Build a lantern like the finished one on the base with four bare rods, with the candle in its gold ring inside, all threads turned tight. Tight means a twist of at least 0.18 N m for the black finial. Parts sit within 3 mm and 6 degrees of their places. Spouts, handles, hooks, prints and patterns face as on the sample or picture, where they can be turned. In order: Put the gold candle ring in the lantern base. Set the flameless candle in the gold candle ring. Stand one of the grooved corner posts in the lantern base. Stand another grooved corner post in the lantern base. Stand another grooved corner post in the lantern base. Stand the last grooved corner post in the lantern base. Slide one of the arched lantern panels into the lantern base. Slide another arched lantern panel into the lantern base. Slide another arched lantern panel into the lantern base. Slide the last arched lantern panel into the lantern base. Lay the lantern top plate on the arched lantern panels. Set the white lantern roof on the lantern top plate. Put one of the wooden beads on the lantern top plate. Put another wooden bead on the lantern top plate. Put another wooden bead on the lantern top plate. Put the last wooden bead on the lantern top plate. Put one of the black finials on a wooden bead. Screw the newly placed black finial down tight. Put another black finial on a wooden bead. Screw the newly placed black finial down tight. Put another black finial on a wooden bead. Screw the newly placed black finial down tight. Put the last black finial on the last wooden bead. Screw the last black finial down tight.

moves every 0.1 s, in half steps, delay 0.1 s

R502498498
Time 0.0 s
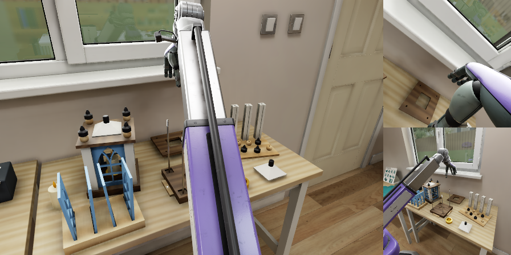C526 R483556458500600500462500592093t515490622i521603619m504605623r487605619l472601598e500520414

hold
Ri501500500r500493502l500498501
Ri502500500m501500500r500464501l501481507
Rm502500500r501442485l504457503
Rm502500500r503440464l509440481
Ri501500500r504464462l509453467
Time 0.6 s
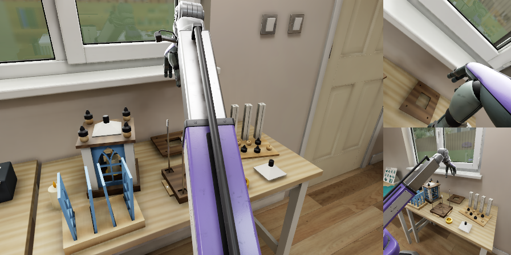C526 R483556458500600500462500592093t515490622i523603619m505605623r487556614l474569605e500520414

Rr503485473
Rr501497492l502496488
Rr500499497l502499498
R500496500r500499498l501499498
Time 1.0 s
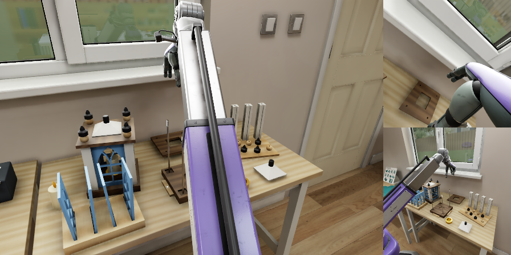C526 R483556458500600500462500592093t515490622i524603619m506605623r491532582l481534574e500520414

R500492500e500492500
R500484498e500486500
R502476498r500500498l501500498e502478500
R502470498l501500499e500472500
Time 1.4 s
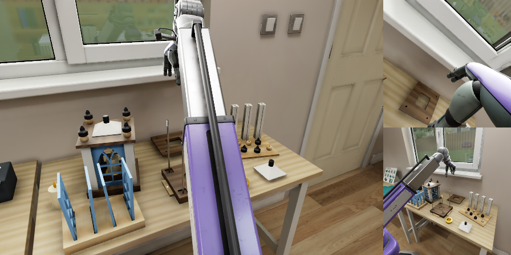C526 R483554458500600500462500592093t515490622i524603619m506605623r491531580l481532572e500518414

R502462500e500464500
R502456498e500458500
R500448498e500450500
R500442498r500500499e500444500
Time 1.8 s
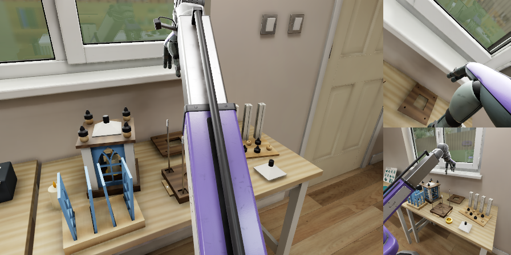C526 R483545459500600500462500592093t515490622i524603619m506605623r491531579l482532571e500509414

R502444498e500446500
R502448498e500450500
R502450498e500452500
R500448500e500450502
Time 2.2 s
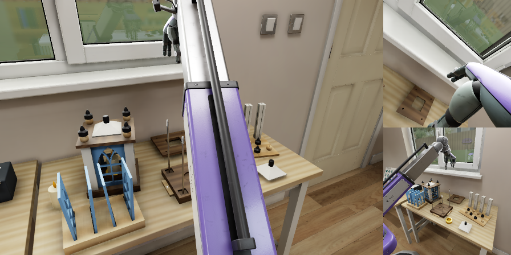C526 R483535458500600500462500592093t515490622i524603619m506605623r491531578l482532571e500499414

R502448500e502450502
R502450498e500452500
R502448498e500450500
R500448498e500450500
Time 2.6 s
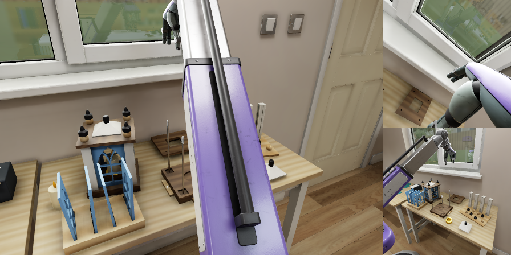C526 R483525459500600500462500592093t515490622i524603619m506605623r491531578l482532571e500489414

R500448498e500450500
R502452498e500454500
R502450498e500452500
R502448500e502450502
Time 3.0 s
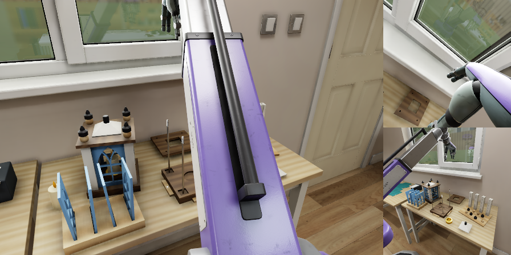C526 R483515459500600500462500592093t515490622i524603619m506605623r491531578l482532571e500479414

R502446498e500448500
R502446498e502448500
R502448498e500450500
R500452500e500452500
